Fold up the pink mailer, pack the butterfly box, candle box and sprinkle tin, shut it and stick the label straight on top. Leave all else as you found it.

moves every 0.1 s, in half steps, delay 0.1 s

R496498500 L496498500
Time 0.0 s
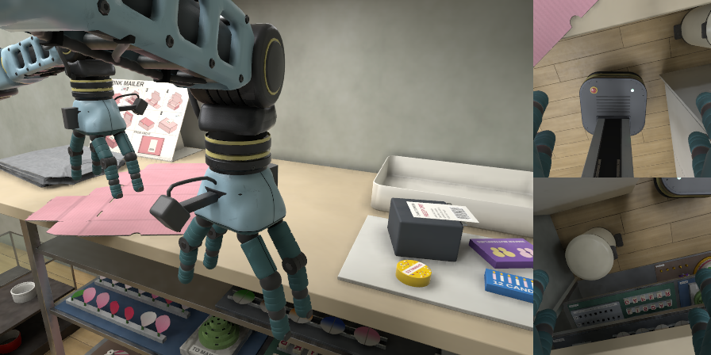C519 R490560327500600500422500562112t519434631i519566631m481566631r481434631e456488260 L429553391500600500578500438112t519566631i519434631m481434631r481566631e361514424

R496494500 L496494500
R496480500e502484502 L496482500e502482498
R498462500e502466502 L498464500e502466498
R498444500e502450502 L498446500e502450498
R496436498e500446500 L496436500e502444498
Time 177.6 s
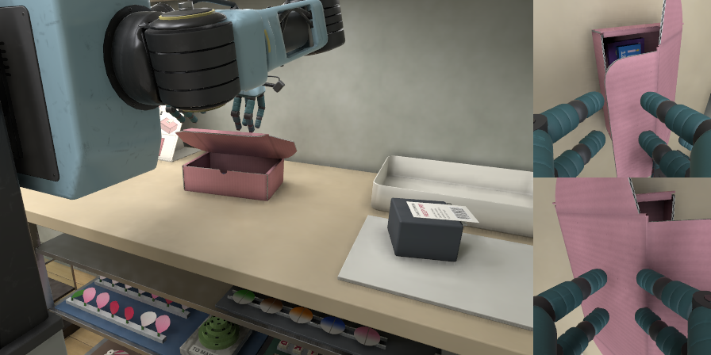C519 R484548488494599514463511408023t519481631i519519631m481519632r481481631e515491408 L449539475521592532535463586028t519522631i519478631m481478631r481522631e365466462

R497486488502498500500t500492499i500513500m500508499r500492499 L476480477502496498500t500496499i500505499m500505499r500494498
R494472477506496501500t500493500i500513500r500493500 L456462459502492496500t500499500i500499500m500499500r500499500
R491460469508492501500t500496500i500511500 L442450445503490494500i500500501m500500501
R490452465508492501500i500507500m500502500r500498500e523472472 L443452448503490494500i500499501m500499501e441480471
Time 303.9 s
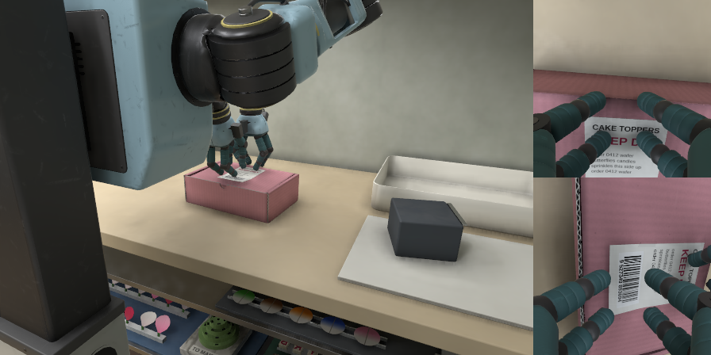C519 R475568457515594531541466585026t518484631i519526632m481527632r481485631e530483415 L487573482502600502590499457024t518519631i519479631m481483631r481520631e412499477

R500502504m500500499 Lm500492502
R499504506 Li500501500m500492502r500502502
Lm500492502r500501502
Lm500492502
R500500502 Li500502500
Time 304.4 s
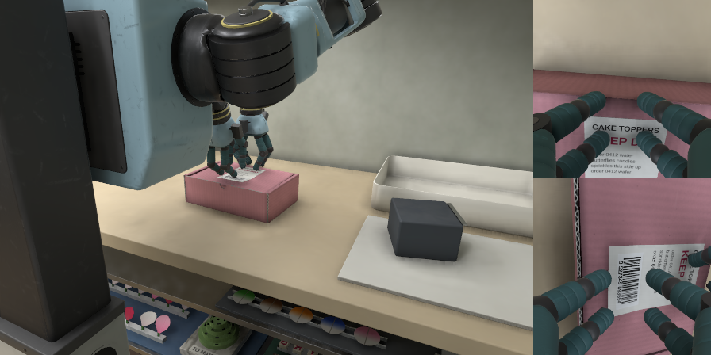C519 R475569457515594531541466585026t518484631i519526631m481527631r481485631e530483416 L487573482502600502590499457024t518519631i519479631m481482631r481520631e412499477

Lm500492502
Lr500501501
Li500503500m500492502
R498500500 L496522504
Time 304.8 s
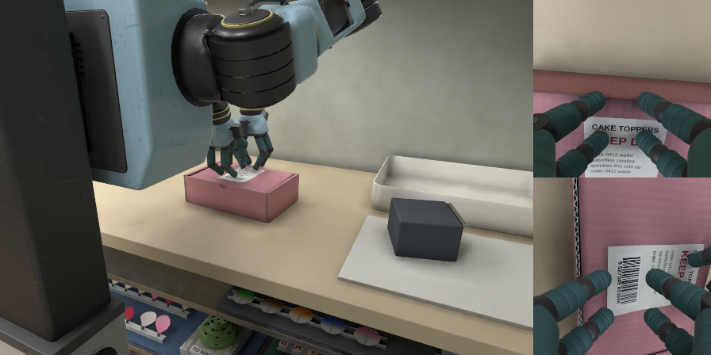C519 R475569457515594531541466585026t518484631i519526631m481527631r481485631e530483416 L487573482502600502590499457024t518519631i519479631m481481631r481520632e412499477

R496500496 Li500504500
R495500491 L496524504r500500501
R491498489
R490498485
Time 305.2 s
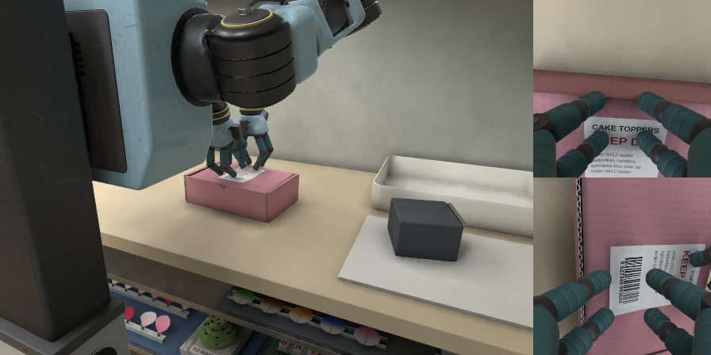C519 R474569456515594531541466585026t518484631i519526631m481527631r481485631e530483416 L487573482502600502590499457024t518519631i519479631m481481631r481520631e412499477

R488496483 Li500505499
R488492481 Lr500499501
R488490481
R488488481 Lm500492502
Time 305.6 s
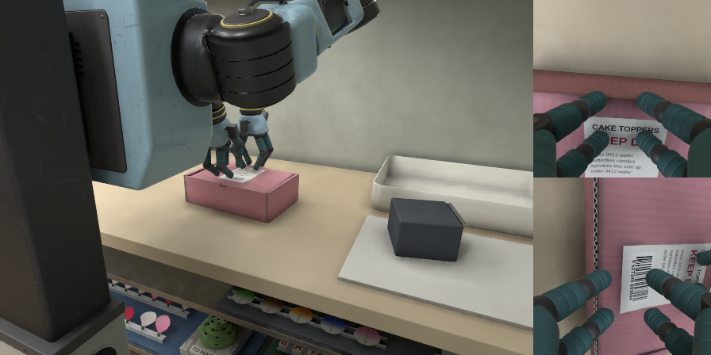C519 R473568454515594531541466585026t518484631i519526631m481527631r481485631e529482416 L487573482502600502590499457023t518519631i519480631m481481631r481520631e412499477

R490488483
R493492489 Li500498500
hold
Li500497501
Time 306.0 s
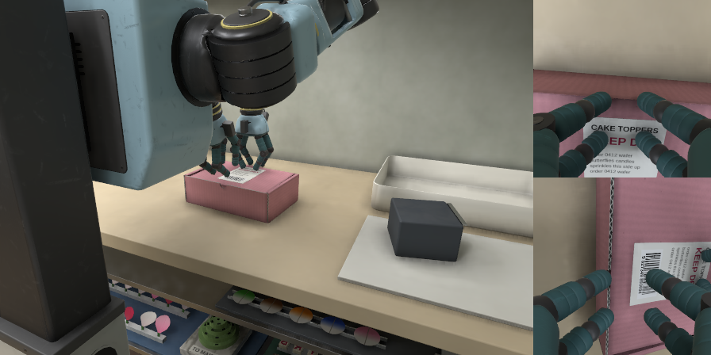C519 R471566450515594531541466585026t518484631i519526631m481527631r481485631e529481416 L487573482502600502590499457019t518519631i519484631m481480631r481519631e412499477

Lm500493503
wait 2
Li500497500
R498500502 Lr500499501
R498500504
hold
R498500502 Li500500501
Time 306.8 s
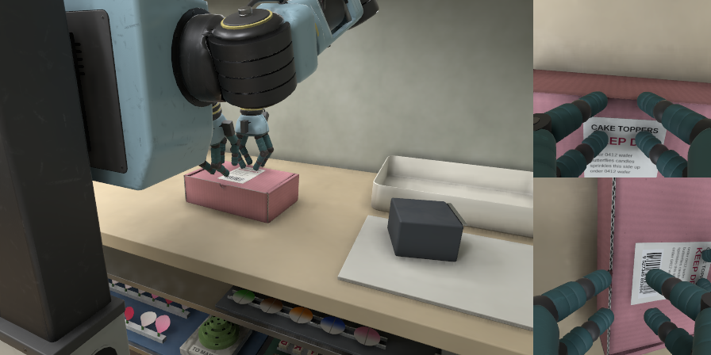C519 R470566450515594531541466585026t518484631i519526631m481527631r481485631e529481416 L487573482502600502590499457023t518519631i519481631m481480631r481519631e413499477

R498500502 Li500501500m500494503
hold
Li500501500
R500500502t500493500i500497500m500497500r500492500
R515498496498500504500t500485500i500504500m500504500r500484500 L494516503
R534494488493502507500 L496508504
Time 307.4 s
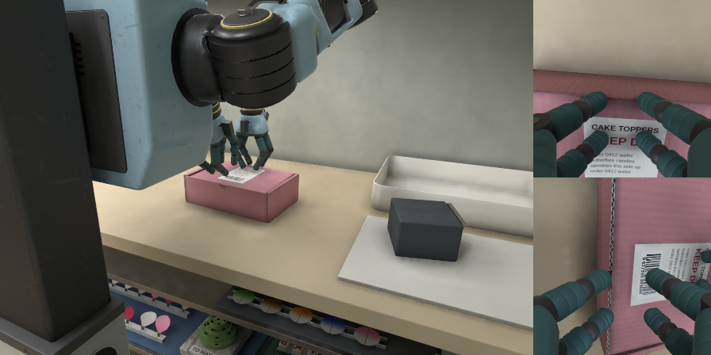C519 R470565450515594531541466585027t518483631i519526631m481526631r481484631e528481416 L487573482502600502590499457022t518519631i519481631m481481631r481520631e413499477

R567486475484504516500 L500492500502508500500r500498501
R595480462477506524500 L506476497502516500500
R615474456477508530500 L507470491502516500500
R626470453478508532500 L500472482m500501499r500500499
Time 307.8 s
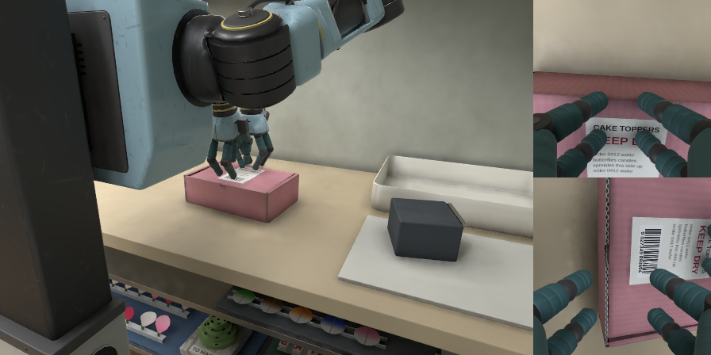C519 R477564448510596526544473586044t518470631i519530631m481530631r481470631e540481406 L487573483501600502589500455022t518519631i519481631m481479633r481519632e412499477

R629468462489504531500 L480482458502504500500m500504498
R632464474501500528500e567546326 L459492431m500505498r500501499e471476507
R632464488511498525500 L445502412e467476508
R631464494516498524500 L440512405m500502499e467482508
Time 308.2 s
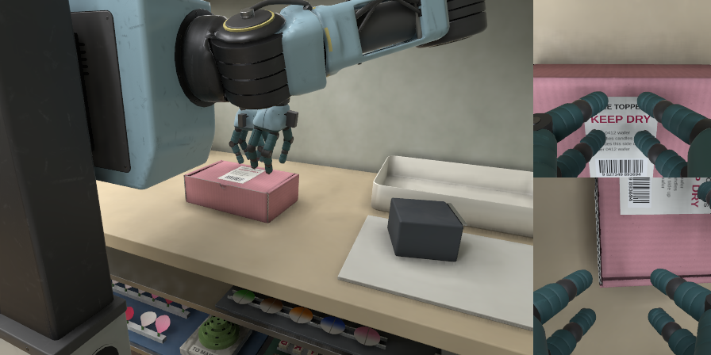C519 R501558441490598516550491586045t518469631i519530631m481530631r481469631e557488378 L486568477502600503586500450022t518519631i519481631m481479632r481518631e410495478

R613468496514498520500 L452522426e479496506
R589476498512498515500 L471530457e494506503
R552484500 L486532482
R524492501 L494530495
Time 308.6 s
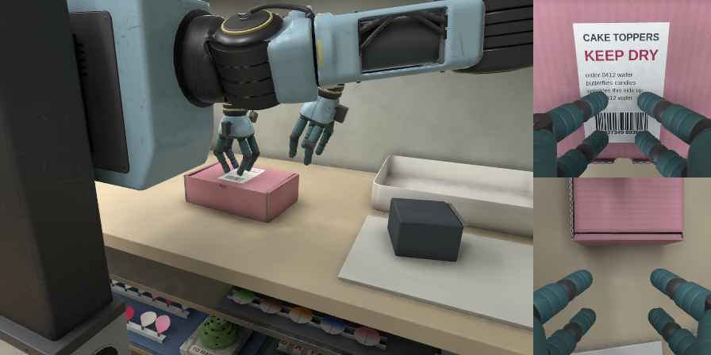C519 R519553440478595523550491586045t518469631i519530631m481530631r481469631e560496356 L478570465502600503586500450022t518519631i519481631m481481631r481519631e406493479

R506498501 L496522500
hold
hold
hold
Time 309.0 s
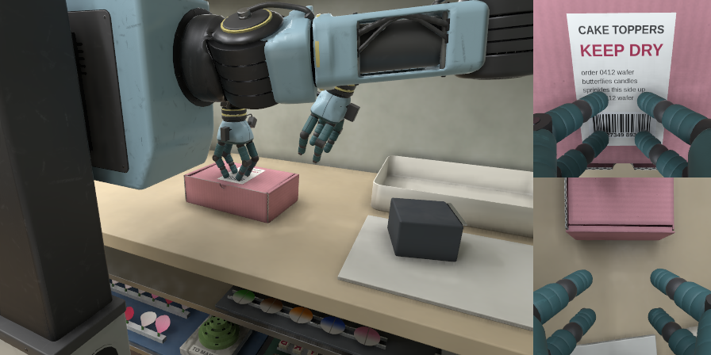C519 R523552440475593526550490586045t518469631i519530631m481530631r481469631e560497353 L478574463502600503586500450022t518519631i519481631m481481631r481519631e406494479

L496502500t500510500i500488500m500489500r500511500
L496488502t500514500i500485500m500485500r500515500
L489464505498500498500t500516500i500483500m500484500r500517500
L476442514498500496500t500508500i500490500m500492500r500509500
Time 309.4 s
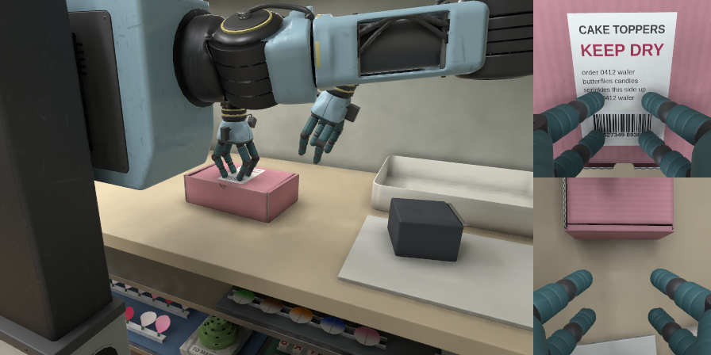C519 R524552440475594525550490586045t518469631i519530631m481530631r481469631e560497354 L478573464501600503586500450035t518526631i519475631m481474631r481525631e406494479

L444438530497502488500t501500500i500499500m500499500r500501500
L416446551494502481500t500497500m500502500r500497500
L394456567492502477500t500497500i500503500m500503500
L387462574490502477500
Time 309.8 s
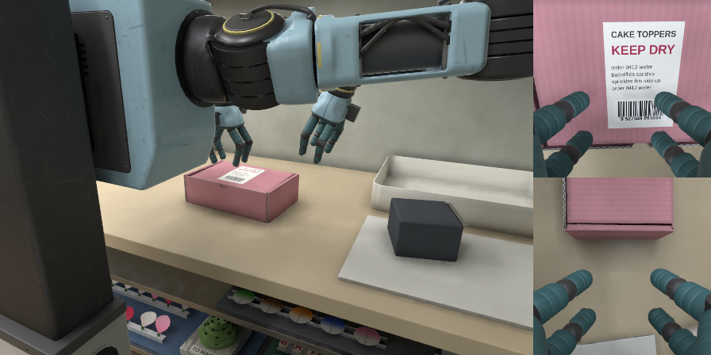C519 R524552440475593526550490586045t518469631i519530631m481530631r481469631e560497353 L471564468507600501586494449049t519532631i519467631m481467631r481533631e393490481

L385464574490502477500
L387464572490502477500
L387464572492502477500e353520450
L390464570492502477500
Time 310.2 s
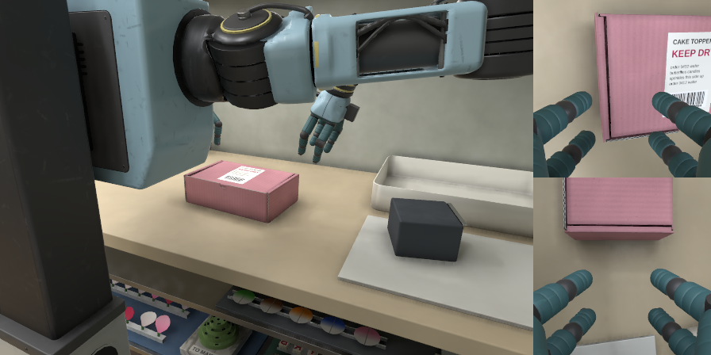C519 R524552441475593525550490586045t518469631i519530631m481530631r481469631e560497353 L455559479520598496584481449046t519531631i519469631m481469631r481531631e365493478

L407470558494500481500
L431478543496500485500
L461488524497500494500
L483496512
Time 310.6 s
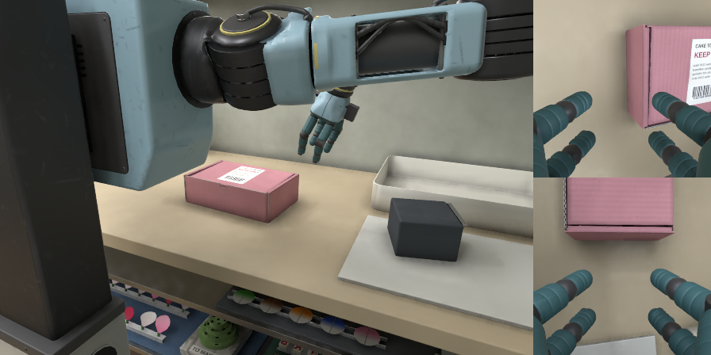C519 R523552440475593526550490586045t518469631i519530631m481530631r481469631e560497353 L438553490533594492580468449046t519531631i519469631m481469631r481531631e346497469

hold
hold
hold
hold
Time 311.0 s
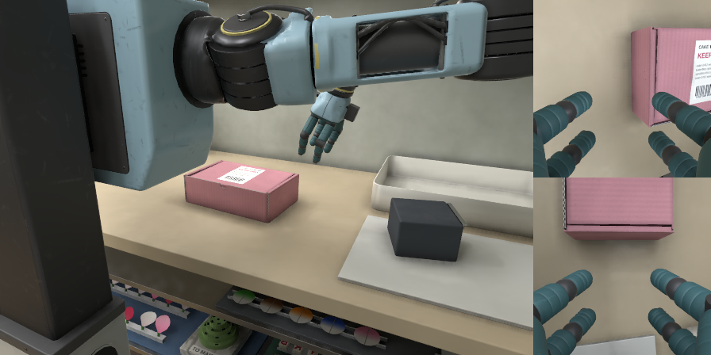C519 R524552441475594525550490586045t518469631i519530631m481530631r481469631e560497353 L435552492534593491579466450046t519531631i519469631m481469631r481531631e345497468

hold
hold
hold
hold
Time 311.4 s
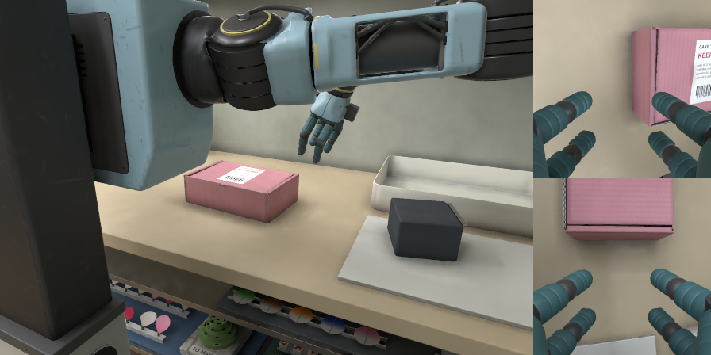C519 R523552441475594525550490586045t518469631i519530631m481530631r481469631e560497353 L435552492534594491579466450046t519531631i519469631m481469631r481531631e345497468

hold
hold
hold
hold
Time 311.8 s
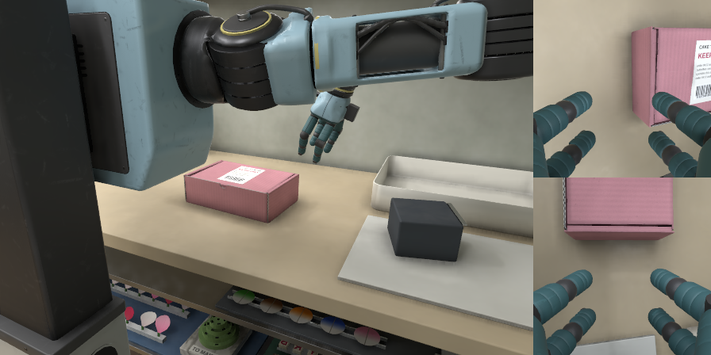C519 R524552441475594525550490586045t518469631i519530631m481530631r481469631e560497353 L435552492534594491579466450046t519531631i519469631m481469631r481531631e345497468

done
